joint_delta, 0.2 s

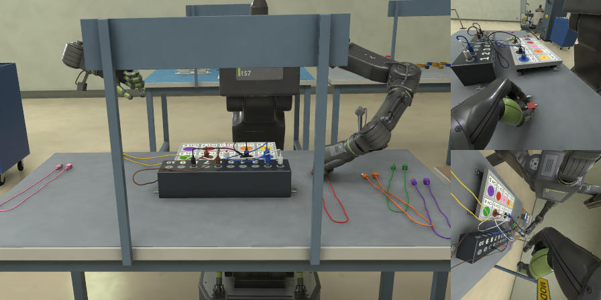R joints 89 92 -86 93 -24 83 27, 397 -368 271, 65 57 -51, -65 76 1, 13, tips 15 27 124, 15 66 125, 6 43 74, -10 40 66, -22 39 59. L joints 68 49 -93 81 131 -79 -55, 351 196 27, -63 -3 -77, -4 100 0, 3, tips 16 -34 124, 16 -59 125, 7 -44 70, -9 -40 62, -21 -39 56. Torso joints 456. Base. Camera 1724 -40 530, -95 -5 -31, -5 100 -2

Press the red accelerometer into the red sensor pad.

R499501499501500500499499t500500500i500500500m500500500r500500500l500500500 L532530525588498511506497t501490497i501509497m500500497r500500497l501500499 B500500500
